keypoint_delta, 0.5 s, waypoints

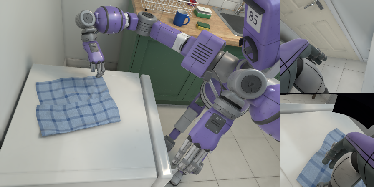R -65 602 680, 2 100 -2, 53 -2 -84, 37, tips 15 21 124, 24 73 125, 6 73 125, -10 40 66. L 234 441 251, 0 100 0, 61 0 79, 96, tips 15 12 123, 21 -106 124, 4 -106 125, -13 -107 122. Camera 1510, 17 71 69, 97 -23 0

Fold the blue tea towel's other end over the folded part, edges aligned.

R512513494503499497497499505t500500500i500500500m500500500r500501500 L500500500
